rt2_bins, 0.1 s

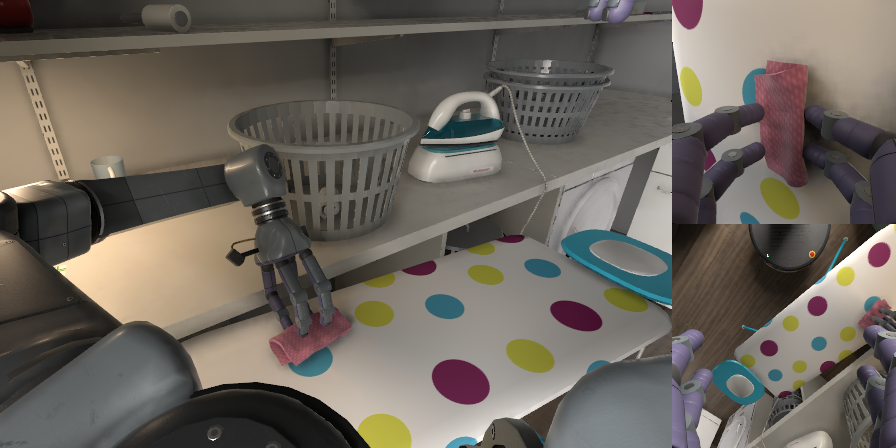R 449 -53 465, 0 0 -100, 0 100 0, 151, tips 22 -87 176, 22 87 176, -22 87 176, -22 -87 176. L 530 344 -9, -37 -38 -85, 59 61 -53, 39, tips 22 29 176, 22 -29 176, -22 -29 176, -22 30 176. Camera 15 187 464, 86 17 -47, 19 -98 -1

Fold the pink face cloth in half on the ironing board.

0 128 128 128 128 128 128 0 128 128 128 128 128 128 128 128 128 128 128 128 131 131 133 130 125 125 181 128 128 128 128 128 128 128 128 128 128 126 128
